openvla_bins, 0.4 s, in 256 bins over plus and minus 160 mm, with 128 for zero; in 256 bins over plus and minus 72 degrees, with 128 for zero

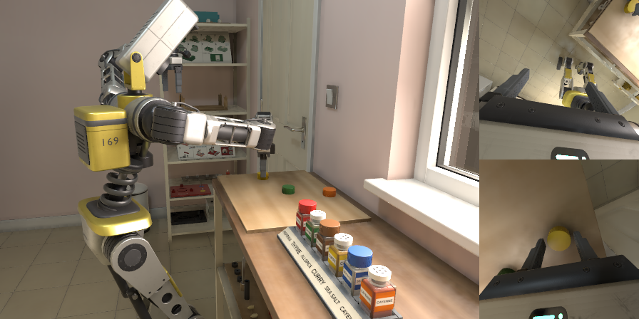R 92 49 1444, 0 97 25, 1 -25 97, 56. L -266 -277 1431, 0 97 25, 58 20 -79, 110. Base. Camera 452, 0 -97 -25

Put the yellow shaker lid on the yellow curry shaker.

128 135 130 128 128 128 129 128 128 128 128 128 128 255 128 128 128
